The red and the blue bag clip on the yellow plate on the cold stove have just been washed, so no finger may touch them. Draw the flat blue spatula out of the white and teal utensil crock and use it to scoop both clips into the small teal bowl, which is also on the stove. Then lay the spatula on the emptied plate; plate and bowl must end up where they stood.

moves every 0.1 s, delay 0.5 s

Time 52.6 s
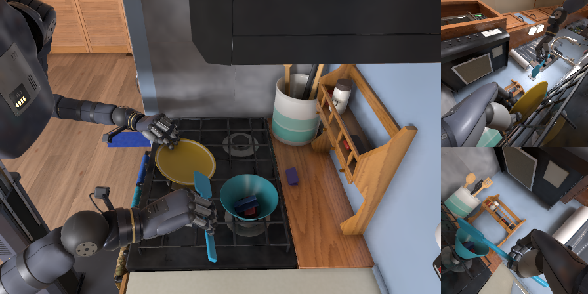C543 R490637341564575518566434536002t515536625i522554625m504553625r487550619l473550609e377647291 L460664424575552458463585538000t515461624i523448624m502448624r488447620l473449609e340650470

R494507521503496502500 L502504499501499511500
R495508520503496502500 L501506501502498511500
R495508518503497503500 L501507502502498510500
R495507516503497503500i499478489m501497499r502494497 L501508502502499508500
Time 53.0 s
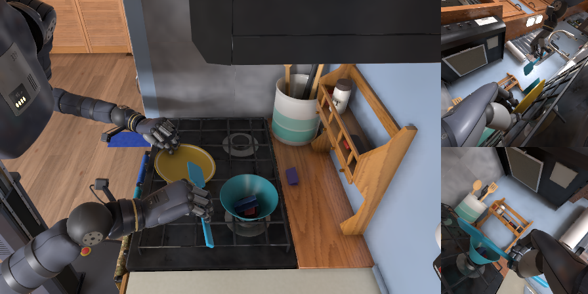C543 R487641351559576526568436536002t515536625i522554625m504553625r487550619l473550609e377649295 L460668423567564461450577540000t515463624i523449624m502448623r488448619l473449609e345647484

R497504512502498502500
R498503508501499501500 Lm503513494r500501499
R500502504
hold
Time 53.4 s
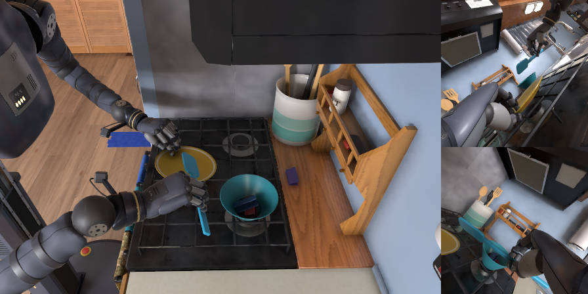C543 R485644359556577532568436537002t515536625i520554625m504553625r487549619l473550609e377651298 L460669423559572464440569540000t514463624i521449624m502447623r488448620l473449609e365635508

hold
Lt501467484m500513495r500503499
L501500500500500500500
hold
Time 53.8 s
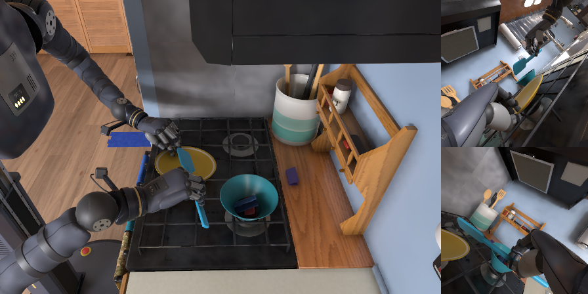C543 R483646364553578535568437537002t515536625i521554625m505553625r489550619l473550609e377652300 L460669424557574465438567540001t514463624i521449624m504446623r488446620l473449609e367634510

hold
L500503500t503467483
R500500501 L500500500500500500500
Rt502535482r500495497
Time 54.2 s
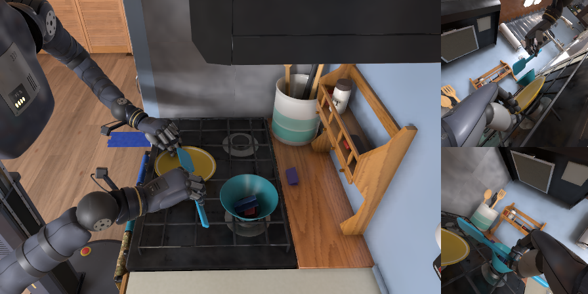C543 R483646364553577535568437537002t515536625i521554625m505553625r489550619l473550609e377652300 L460669423557574465438567540001t513463624i521449624m505445624r487444620l473449609e366634510

hold
hold
Lt504469486i499513494
Lt501484494i499506497m500506497r500502499
